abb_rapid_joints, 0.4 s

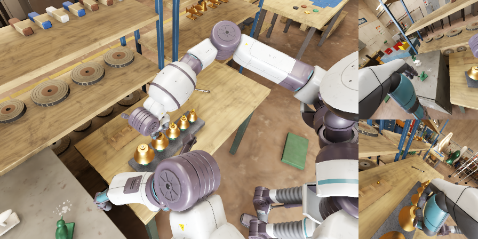R joints 133 9 -115 86 -77 105 -7, 712 5 163, 1 1 -100, -23 -97 -1, 0, tips 24 43 133, 28 70 136, 9 54 80. L joints 107 75 -44 123 75 -102 54, 594 399 437, 0 -1 -100, -97 -24 0, 119, tips 21 14 152, 30 -130 154, 6 -130 154. Torso joints 437. Base. Camera 445 544 992, 20 -61 -77, -94 -34 3
T_ROB_R: MoveAbsJ [132.8,9.4,-115.4,85.6,-77.0,105.4,-6.8], vmax, fine, tool0;
T_ROB_R: g_MoveTo 0.0;
T_ROB_R: Set_thumb [24.3,42.7,133.0];
T_ROB_R: Set_index [27.7,70.3,136.0];
T_ROB_R: Set_middle [9.0,54.2,79.5];
T_ROB_L: MoveAbsJ [107.4,74.7,-43.9,123.0,75.2,-102.2,53.7], vmax, fine, tool0;
T_ROB_L: g_MoveTo 119.0;
T_ROB_L: Set_thumb [21.5,13.7,151.9];
T_ROB_L: Set_index [29.9,-129.6,153.6];
T_ROB_L: Set_middle [5.8,-130.1,154.5];
Set_torso [436.9];
Set_base [0.0,0.0,0.0];

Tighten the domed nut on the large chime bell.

T_ROB_R: MoveAbsJ [129.0,9.8,-113.1,71.7,-54.1,106.5,29.9], vmax, fine, tool0;
T_ROB_R: Set_thumb [25.5,50.9,129.6];
T_ROB_R: Set_index [29.1,61.1,130.6];
T_ROB_R: Set_middle [9.0,56.2,79.0];
T_ROB_L: MoveAbsJ [108.0,74.5,-43.6,122.9,75.4,-102.7,53.6], vmax, fine, tool0;
Set_torso [433.1];
